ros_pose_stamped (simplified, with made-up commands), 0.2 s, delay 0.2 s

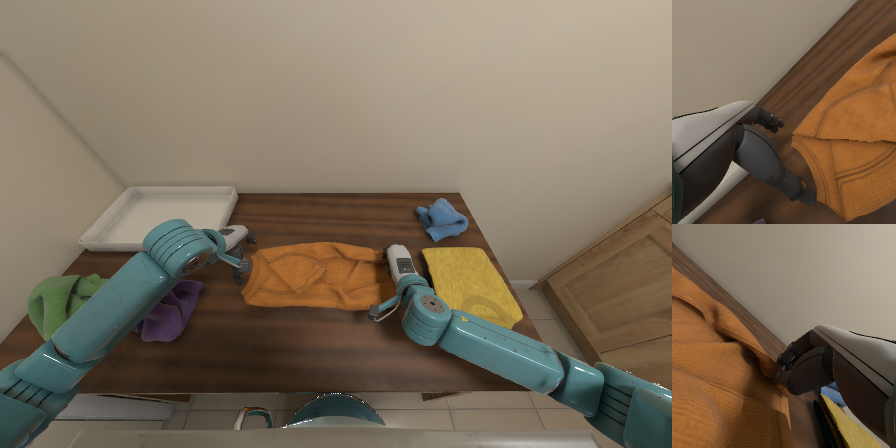R 475 -143 828, 50 1 -87, 87 0 50, 0, tips 17 44 122, 22 57 125, 4 53 124. L 452 223 878, 0 0 -100, -100 0 0, 96, tips 15 12 123, 21 -105 125, 4 -106 125. Base. Head 0 49. Camera 149 0 1353, 66 0 -75, 0 -100 0
right_pose: {position: {x: 0.4746, y: -0.1427, z: 0.8281}, orientation: {x: 0.683, y: 0.683, z: 0.185, w: 0.181}}
right_gripper: {position: 0.0000}
right_thumb: {thumb_x: 0.0170, thumb_y: 0.0444, thumb_z: 0.1219}
right_index: {index_x: 0.0224, index_y: 0.0574, index_z: 0.1253}
right_middle: {middle_x: 0.0042, middle_y: 0.0533, middle_z: 0.1243}
left_pose: {position: {x: 0.4516, y: 0.2227, z: 0.8779}, orientation: {x: -0.706, y: 0.708, z: 0.001, w: 0.001}}
left_gripper: {position: 0.0960}
left_thumb: {thumb_x: 0.0151, thumb_y: 0.0119, thumb_z: 0.1230}
left_index: {index_x: 0.0209, index_y: -0.1049, index_z: 0.1245}
left_middle: {middle_x: 0.0040, middle_y: -0.1062, middle_z: 0.1253}
base: {forward: 0.0000, left: 0.0000, turn_left: 0.000}
head: {pan: -0.001, tilt: 0.849}

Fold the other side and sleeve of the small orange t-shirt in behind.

right_thumb: {thumb_x: 0.0199, thumb_y: 0.0739, thumb_z: 0.1049}
right_index: {index_x: 0.0191, index_y: 0.0325, index_z: 0.1131}
right_middle: {middle_x: 0.0048, middle_y: 0.0431, middle_z: 0.1187}
left_pose: {position: {x: 0.4287, y: 0.2066, z: 0.8777}, orientation: {x: -0.679, y: 0.734, z: -0.029, w: 0.017}}
left_gripper: {position: 0.0654}
left_thumb: {thumb_x: 0.0153, thumb_y: -0.0095, thumb_z: 0.1243}
left_index: {index_x: 0.0208, index_y: -0.0883, index_z: 0.1254}
left_middle: {middle_x: 0.0040, middle_y: -0.0865, middle_z: 0.1253}
base: {forward: -0.0001, left: 0.0000, turn_left: 0.000}
head: {pan: 0.001, tilt: 0.850}
